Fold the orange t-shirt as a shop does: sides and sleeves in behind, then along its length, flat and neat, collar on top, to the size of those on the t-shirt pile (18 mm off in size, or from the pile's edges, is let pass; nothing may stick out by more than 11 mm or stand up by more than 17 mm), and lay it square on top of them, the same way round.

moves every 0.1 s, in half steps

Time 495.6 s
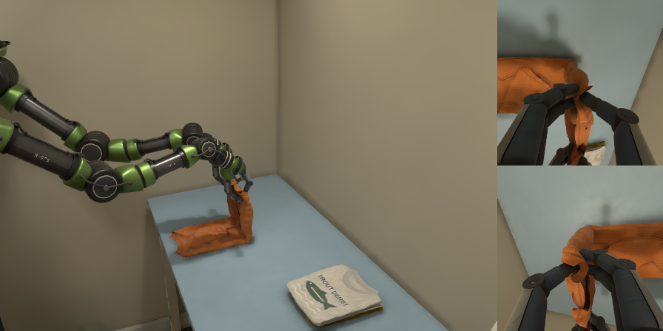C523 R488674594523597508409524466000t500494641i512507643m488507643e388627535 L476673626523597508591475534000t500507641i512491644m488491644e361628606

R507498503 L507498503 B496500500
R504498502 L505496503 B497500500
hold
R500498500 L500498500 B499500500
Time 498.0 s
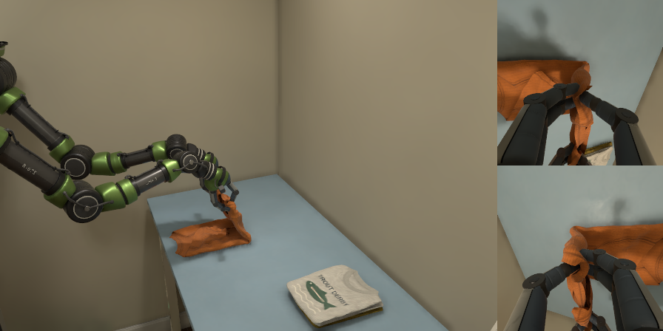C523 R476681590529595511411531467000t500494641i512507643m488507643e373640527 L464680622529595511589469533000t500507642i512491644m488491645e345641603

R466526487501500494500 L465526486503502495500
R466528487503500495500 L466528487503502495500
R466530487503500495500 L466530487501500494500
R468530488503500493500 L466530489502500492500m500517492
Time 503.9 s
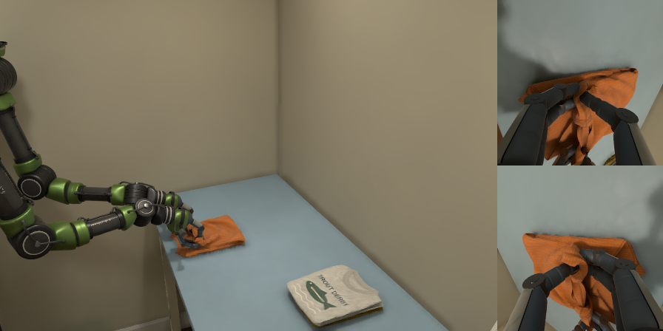C523 R448711580547587517419550470000t500494641i512507643m488507643e344655508 L435711611547587517581450529000t500507642i512492645m488491644e309656598

R494504499 L493502497
R490504498 L492504498
R490504498 L492504498498500499500
R491504496 L492504498
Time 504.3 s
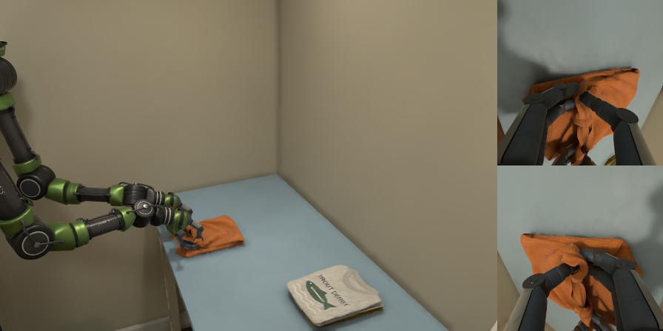C523 R447711580547587517419550470000t500494641i512507643m488507643e343655508 L434711611547587517581450530000t500507642i512492645m488491644e308656598

R493504497 L493504497
R495504497m500486494 L495504497i500516492
Rt500511494i500491496m500491496 L495502497t500487494i500511495m500511495
R496500498t500498501i500502501m500502501 Lt500500501i500500499m500501500
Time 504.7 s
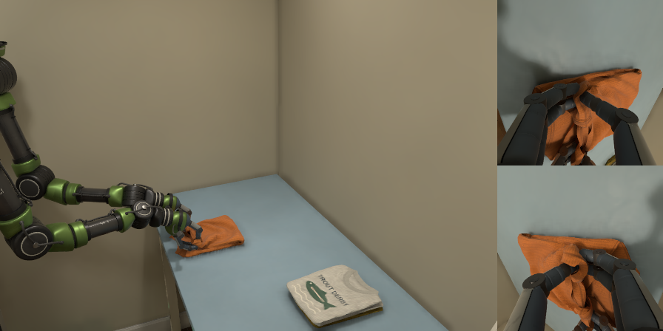C523 R446712579547587517419550470000t500494641i512507643m488507644e343656507 L433712610547587517581450530000t500507642i512491645m488491645e308656598

Rt500489504i500509503m500509503 Lt500510503i500493502m500493502
Rt500487504i500511503m500511503 Lt500512504i500491502m500491502
R496496498499502502500t500485503i500512502m500512502 L496496498499500502500t500514503i500489502m500489501
Rt500493502i500506501m500506501 Lt500508502i500494501m500494501
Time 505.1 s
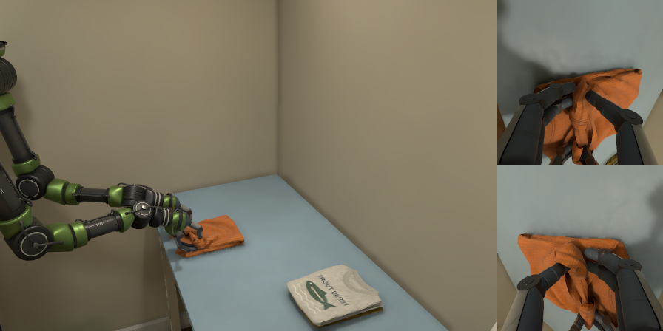C523 R446712579547587517419550470017t500482645i512517646m488516646e343656507 L433712610547587517581450530018t500518646i512483646m488483647e307656598

R496494500499500502500t500494500i500506500m500506500 L496494498t500505500i500494500m500495500
R496494500499500502500i500504500m500505500 L496494498499500502500m500497500
R494494499498500504500t500496500i500505500m500505500 L496494498498500504500t500504499i500495500m500496500
R495494497498500504500t500496500i500504500m500504500 L495494497
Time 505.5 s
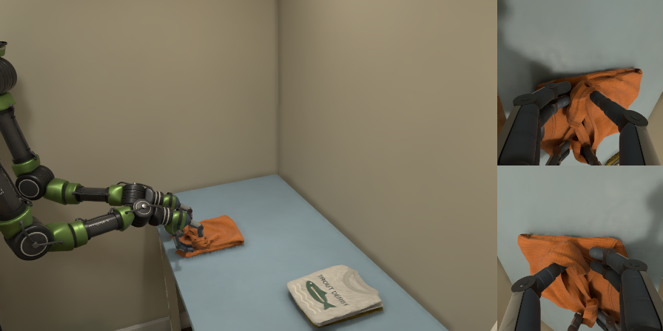C523 R445712579546587516418548470029t500476645i512523646m488523647e343656507 L432711610546588516582452530029t500524646i512478647m488478647e307656598

R495494497497500505500t500495500i500505500m500505500 L495492497499500506500t500505500i500495500m500495500
R495492496497500507500 L494492499498500508500
R495490497495500511500t500495500i500505500m500505500 L492490498497500512500t500505500i500495500m500494500
R493488497495500515500i500504500m500504500 L492490498493500515500m500496500
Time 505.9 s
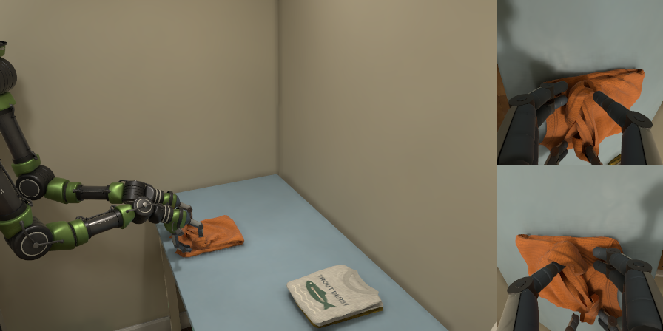C523 R445711579542590515416544469039t500471645i512527647m488528647e343655507 L432710610542590515584456531039t500529646i512473647m488473647e308656598

R493488497494500517500t500497500i500504500 L493488497492500516500t500503500i500496500m500496500
R495486497493500519500t500498500i500502500m500502500 L495486496492500518500t500502500
R498484499493500519500 L499484497493500519500
R500484500492500518500 L500484500493500519500
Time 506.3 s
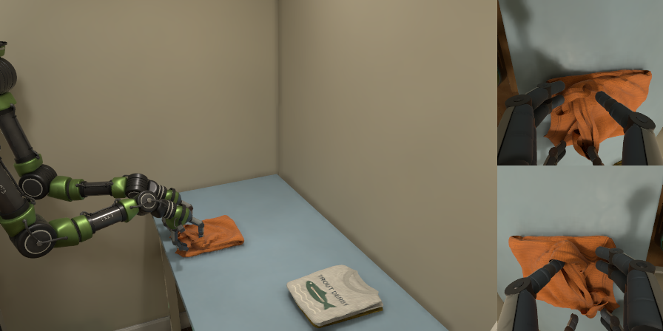C523 R444709578532594512412534468045t500468645i512531647m488531647e345655509 L431709609532594511588466533045t500532645i512469647m488469647e311655598

R500482500492500518500 L502482501493500519500
R501480503493500519500 L504478502493500519500
R504478502493500519500 L505478503493500519500
R505476503493500519500 L507476503493500519500
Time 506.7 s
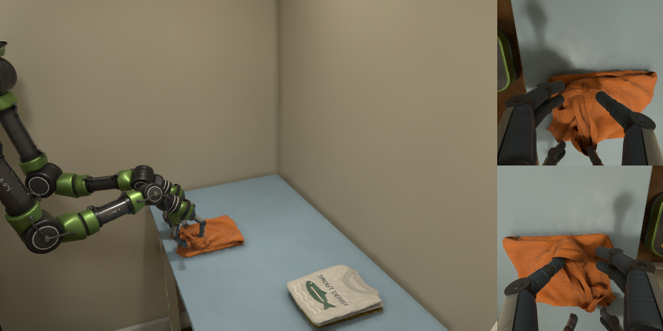C523 R444706579522597508408523467045t500468645i512531647m488531647e350653512 L431706610522597508591477534046t500532645i512469647m488469647e316654599

R505480503494500517500 L507480503492500516500
R504484502494500513500 L506482501494500513500
R500490500497500507500
hold
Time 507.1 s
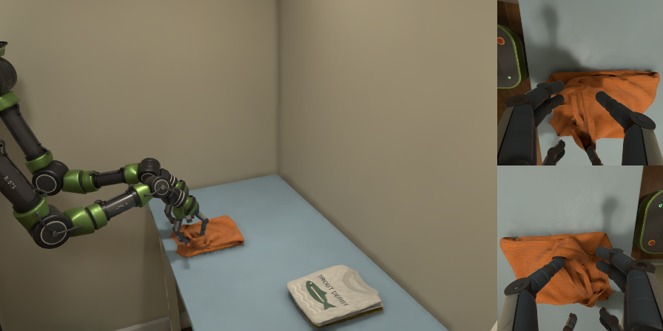C523 R445703579513599504407514466045t500468645i512531647m488531647e354652515 L432703610513599504593486534046t500532645i512469647m488469647e322652599

hold
hold
hold
hold
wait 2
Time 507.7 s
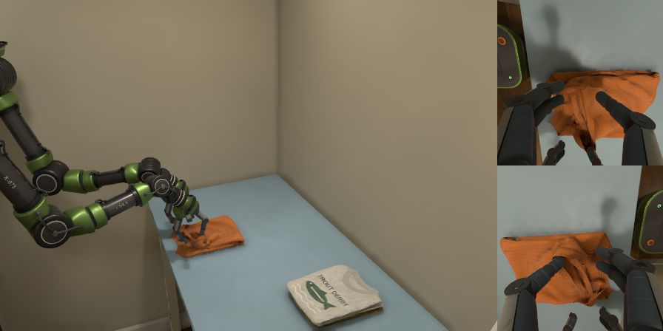C523 R445703579513599504407514466045t500468645i512531647m488531647e354652515 L432703610513599504593486534046t500532645i512469647m488469647e322652599

R498496499t500499500i500501500m500501500 L498496499
R500494500501500503500t500497500i500503500m500503500 L500494500499500502500t500502500i500498500m500498500
R502488501499500506500 L502492501497500505500
R504484502499498511500t500496500i500504500m500504500 L504488500496500509500t500504500i500496500m500496500
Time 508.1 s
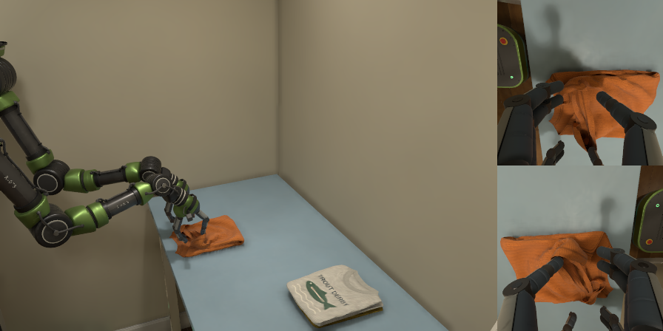C523 R445702579511599505407512466050t500466645i512533647m488533647e355651516 L432702610511599504593488534049t500533645i512468647m488468647e323652599

R504482502498498514500 L507488499492500512500t500504500
R505484503498500514500t500496500i500504500m500504500 L510488498491500514500t500504500i500496500m500496500
R506486505498500514500i500504500m500504500 L507490499491500514500t500504500i500496500m500496500
R508490506500500515500t500496500i500504500m500504500 L508492497490500513500t500504500i500496500m500496500
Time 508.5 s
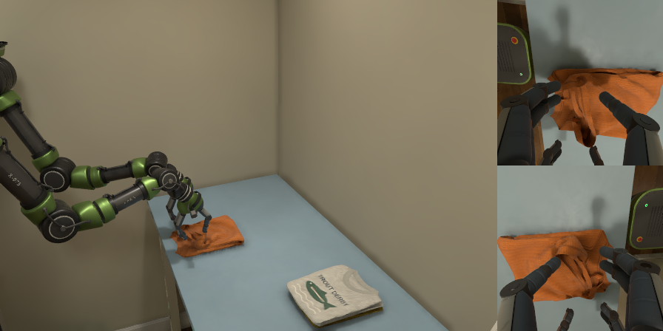C523 R446700580503600503406504466058t500462645i512537647m488537647e359649518 L434701610504600499594497535058t500538645i512463647m488463647e328650600

R510494507499500517500t500496500i500504500m500504500 L508496497490500513500t500505500i500495500m500495500
R512500508501500518500t500496500i500504500m500504500 L512500497490502511500
R511506510499498517500t500495500i500505500m500505500 L512504497490502511500t500505500i500495500m500495500
R514508509500498515500 L512506497490502511500i500496500
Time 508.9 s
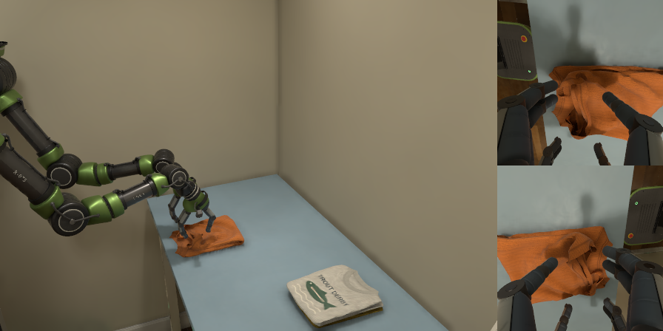C523 R448700581492600503406494465068t500457645i512542647m488542647e365646521 L436701609497600493594506534068t500543645i512458647m488458647e334647601

R513512510500498515500t500495500i500505500m500505500 L511508496488500512500t500504500i500495500m500495500
R512514508500500513500 L509510495490500511500t500503500i500496500
R506514507500500513500t500497500i500504500m500503500 L507514494491500509500t500503500m500496500
R500516504501500512500t500497500i500503500m500503500 L503516495494502508500t500503500i500497500
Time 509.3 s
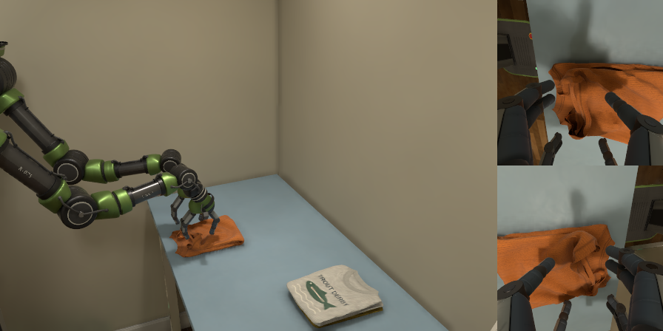C523 R450703583484599503407486465076t500453645i512546647m488546647e371642524 L438703609490599488593514533075t500547645i512454647m488454647e340644602

R499520502499498511500t500498500 L502520496494502508500
R497522501500498509500 L500522496494500508500t500502500i500498500m500498500
R497522501498500508500t500499500i500501500 L499522497495500506500
R496522500499500506500 L499520497496500505500
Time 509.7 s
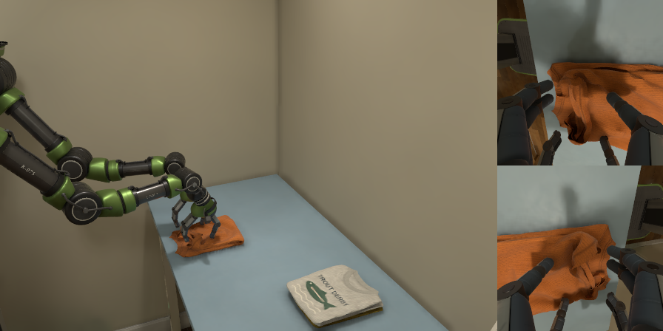C523 R449707583478598503409481464079t500451645i512547647m488547647e374640526 L438707608485598484593519532079t500549645i512453647m488452647e343642603

R496516500 L495516496
R493510497 L493510497499500502500
R487506494 L487506494
R479504493 L483504494
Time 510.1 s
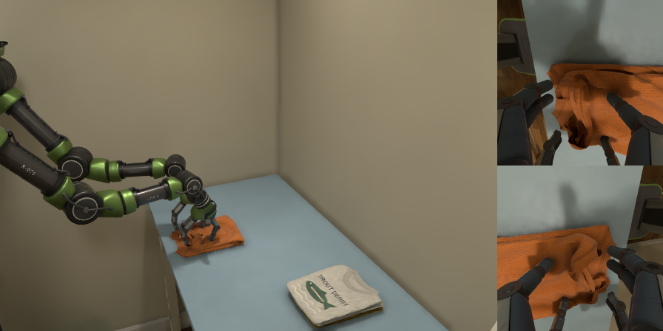C523 R448709583477597503409480464079t500451645i512548647m488547647e374640526 L437709607484597484593520532080t500549645i512452647m488452647e344642603

R474502490 L477502492
R470502488 L476500491
R470502488 L476500491
R472500489 L476500491
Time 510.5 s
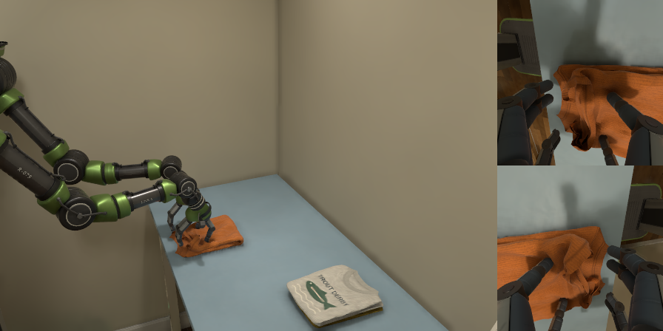C523 R444709581477597503409480464080t500451645i512548647m488547647e370643524 L433710606484597484593520532080t500549645i512452647m488452647e340644603

R474500490 L476500491
R476500491 L477500492
R476500491 L477500492
R476500489 L477500492
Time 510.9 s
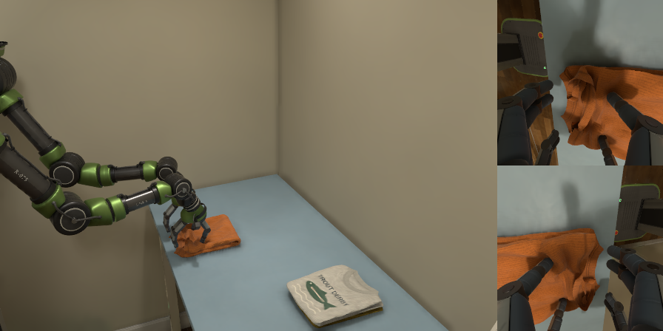C523 R440710580477597503409480464080t500451645i512548647m488547647e366645522 L429710605484597484593520532080t500549645i512452647m488452647e336646602

R476500489 L477498492
R476500489 L475500493
R476500491 L477498494
R476500489 L477500494
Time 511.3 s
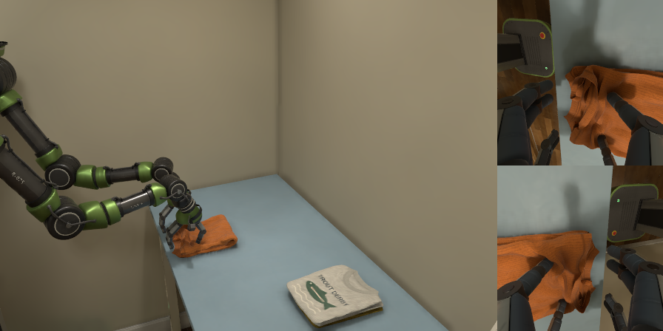C523 R436710578477597503409480464080t500451645i512548647m488547647e363648519 L426710604484597484593520532080t500549645i512452647m488452647e332648601

R478498490 L477498494
R478498490 L475498493
R476500489 L475498493
R476500489 L475500493
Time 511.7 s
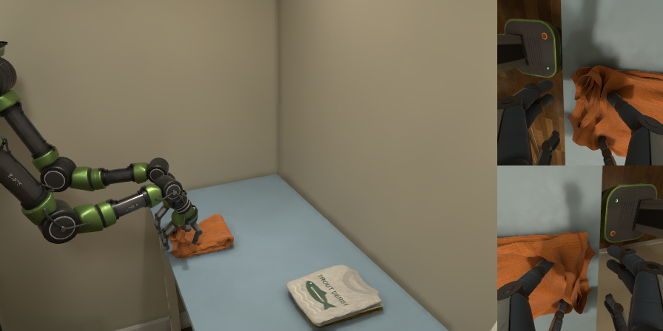C523 R433710576477597503409480464080t500451645i512548647m488547647e360649517 L422710603484597484593520532080t500549645i512452647m488452647e328650601

R476500489 L477498494
R476498489 L475500493
R476498489 L475498493
R475498488 L473498492
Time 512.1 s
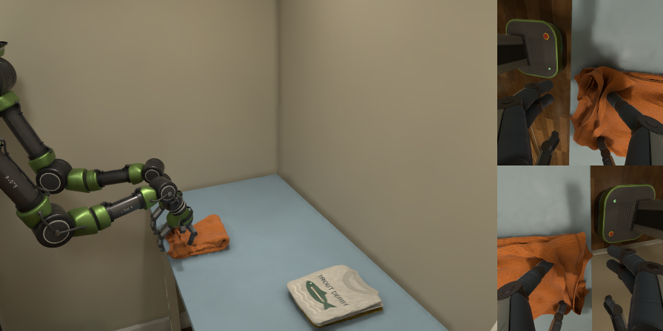C523 R429710575477597503409480464080t500451645i512548647m488547647e356651515 L418710602484597484593520532080t500549645i512452647m488452647e324651600

R475498488 L473498492
R475498488 L475500493
R478500490 L478500494
R484498492t500501500 L482498496t500499500
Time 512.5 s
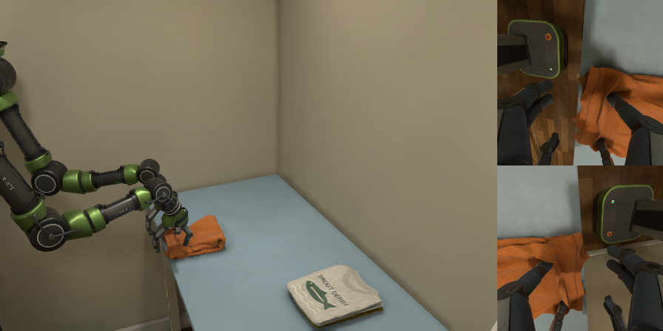C523 R425710573477597503409480464080t500451645i512548647m488547647e353653513 L414710601484597484593520532080t500549645i512452647m488452647e320653600

R489498495 L488496497m500501500
R493494497i500499500 L493494497m500499500
R495490497499500497500t500505500i500496500m500497500 L495490497501500498500t500495500i500503500m500503500
R496486498498500495500t500504500i500497500 L496486498504500495500t500497500
